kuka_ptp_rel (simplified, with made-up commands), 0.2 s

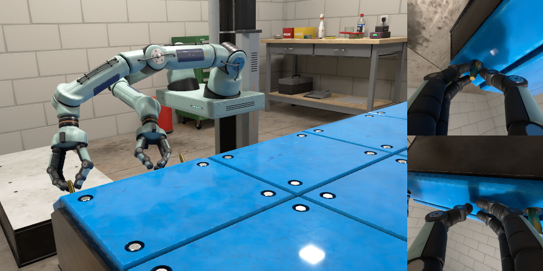R joints -3 103 59 82 46 -39 139, 573 415 37, 36 75 -56, -93 29 -22, 6, tips 0 -16 177, 15 11 175, -15 14 178. L joints -3 82 -36 32 -34 63 -55, 861 420 48, 22 49 -84, -73 66 19, 17, tips 0 21 177, 15 -19 178, -15 -18 178. Torso joints 300. Camera 1140 1493 483, -56 -78 -28, -80 59 -3

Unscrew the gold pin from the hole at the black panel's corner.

R: GRIP(28.3)
L: PTP_REL {A1 0.99, A2 0.06, A3 2.56, A4 -1.50, A5 -2.65, A6 1.57, A7 -18.90}
L: GRIP(16.4)
